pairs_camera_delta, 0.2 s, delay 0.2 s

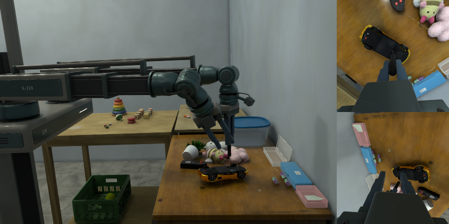R 177 95 924, 52 73 45, -85 41 32, 34. L 221 105 1060, 6 98 20, 64 -19 75, 14. Camera 1227, -6 -98 -20

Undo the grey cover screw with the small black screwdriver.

R: position x=+0 y=-3 z=-1 rotation rx=-0.1 ry=+0.0 rz=+0.0 | L: position x=+0 y=-3 z=+0 rotation rx=+0.0 ry=+0.0 rz=-0.1 grip=-14
